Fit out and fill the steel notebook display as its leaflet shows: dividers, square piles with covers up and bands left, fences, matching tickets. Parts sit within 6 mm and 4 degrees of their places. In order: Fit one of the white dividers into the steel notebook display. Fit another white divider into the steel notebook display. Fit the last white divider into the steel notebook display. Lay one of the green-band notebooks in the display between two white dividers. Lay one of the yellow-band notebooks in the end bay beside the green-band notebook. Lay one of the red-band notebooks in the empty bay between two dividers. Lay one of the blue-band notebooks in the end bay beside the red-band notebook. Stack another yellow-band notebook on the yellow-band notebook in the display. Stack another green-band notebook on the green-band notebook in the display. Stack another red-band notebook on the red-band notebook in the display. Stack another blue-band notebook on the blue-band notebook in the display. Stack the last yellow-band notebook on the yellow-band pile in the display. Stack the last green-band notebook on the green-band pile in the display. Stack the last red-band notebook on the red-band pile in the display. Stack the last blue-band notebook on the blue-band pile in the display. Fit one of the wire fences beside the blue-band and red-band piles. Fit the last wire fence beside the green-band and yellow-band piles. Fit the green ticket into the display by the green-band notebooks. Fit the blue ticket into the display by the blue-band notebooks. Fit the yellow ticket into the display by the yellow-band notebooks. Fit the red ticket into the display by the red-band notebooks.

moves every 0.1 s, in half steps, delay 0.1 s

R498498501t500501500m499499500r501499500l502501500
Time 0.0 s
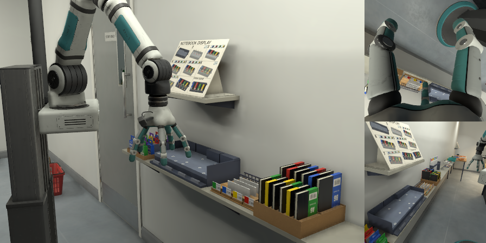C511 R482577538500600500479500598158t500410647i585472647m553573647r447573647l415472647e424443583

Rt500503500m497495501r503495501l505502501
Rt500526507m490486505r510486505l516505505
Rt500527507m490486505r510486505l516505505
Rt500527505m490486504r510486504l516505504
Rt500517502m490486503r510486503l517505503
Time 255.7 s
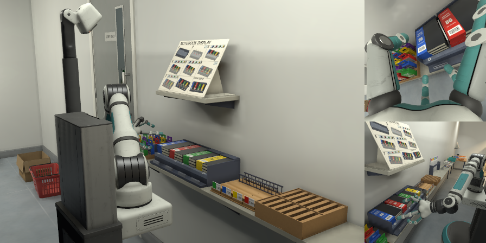C511 R456615753570538560471592475100t500437647i613463629m533545647r467545647l388464629e438543627

Rt500508500m493490496r507490496 B522456501
Rt500509500m493490492r507490492 B518464500
Rt500510500m493491489r507491488 B512476500
R496498499t500511497m494492489r506491489 B505490500
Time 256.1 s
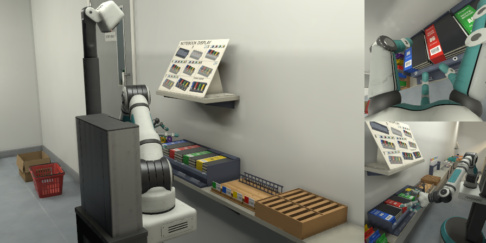C511 R475615742570538560471592475073t500447647i613463629m524533643r476533643l388464629e457544617

Rt500511493m494492493r506492493
Rt500511490m494491497r506491497
Rt500511489m494492499r506492499
Rt500510492m497495499r503496499
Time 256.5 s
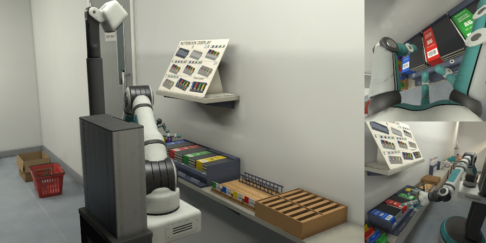C511 R476615741570538560471592475047t500461640i613463629m516523633r484523633l388464629e459544616

Rt500510496m497495500r503496500
Rt500508499m498497500
Rt500506500
Rt500505500
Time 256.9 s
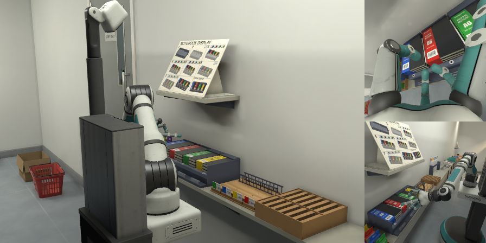C511 R477615741570538560471592475029t500474633i613463629m512517633r488517633l388464629e459544616

Rt500502499m499499499
R507498494t500503498i498501502m498498498r502497498l500500501
R534498474t500501500i501500500m500500499r500499500
R567496450501502502500t500501500i500500501m500499500r501499500
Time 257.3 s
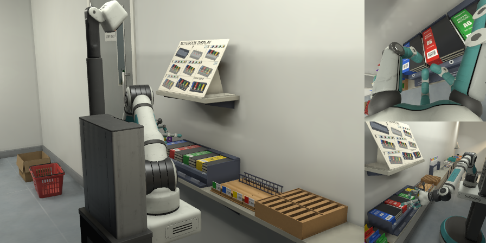C511 R477615740570538560471592475024t500478632i613463629m511515632r489516633l387463629e459543615

R591496433499504504500t500503499i497501502m499498499r501498499l503501503
R601498424499502504500t500501500i499500500m501501501r500501500l501500500
R604498419499502504500i501499499r499501500l500500499
R603498417499502504500t500500501i503499498m501502501l498499498
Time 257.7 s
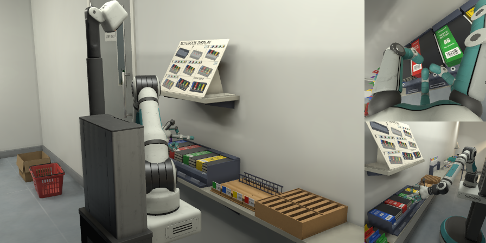C511 R495615727570540559469592475020t500481631i610464631m511514631r490514632l389464631e468532606

R603498415499502504500
R602498413500502506500
R600498414
R598498412499502504500
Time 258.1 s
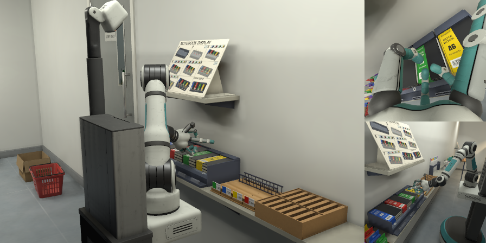C511 R518615708569543559465590475023t500481632i613463629m511516632r489515632l388463630e478522593

R597504410500502506500
R595510409499502504500
R593518409497504503500
R591526410497506503500
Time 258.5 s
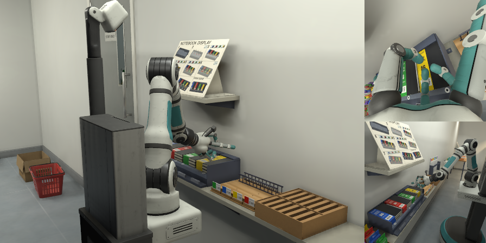C511 R540616689567545558461589475023t500481632i613463629m511516632r488515632l387463629e485517580

R587538411494506502500
R581548411492506502500
R579556411492508502500
R576558414492508502500
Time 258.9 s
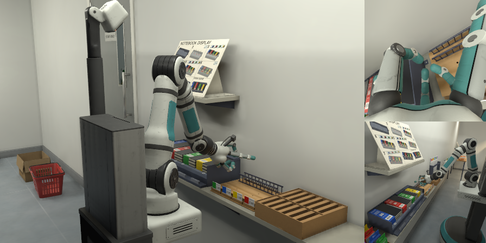C511 R559625669568549554458587473023t500481632i613463629m511516632r488515632l387463629e490516575

R566554423492506502500
R552544435494504502500
R529524463496502501500
R508506485
